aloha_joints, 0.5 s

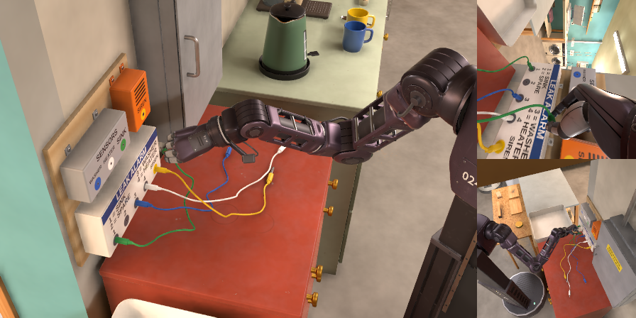R joints -12 30 41 116 17 -59 -40, 373 -549 228, 15 -77 -62, 99 9 12, 3, tips 12 27 105, 13 47 106, 6 38 53, -9 36 47, -18 36 43. Torso joints 888. Base. Camera 840 211 991, -49 -57 -66, -76 65 0
[-0.214, 0.528, 0.716, 2.028, 0.297, -1.033, -0.706, 0.04, 0.012, 0.027, 0.105, 0.013, 0.047, 0.106, 0.006, 0.038, 0.053, -0.009, 0.036, 0.047, -0.018, 0.036, 0.043, 0.888, 0.000, 0.000, 0.000]

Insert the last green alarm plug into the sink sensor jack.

[-0.409, 0.746, 0.786, 1.941, 0.860, -0.800, -0.970, 0.00, 0.015, 0.037, 0.101, 0.015, 0.038, 0.102, 0.006, 0.038, 0.053, -0.009, 0.036, 0.046, -0.018, 0.036, 0.043, 0.888, 0.000, 0.000, 0.000]
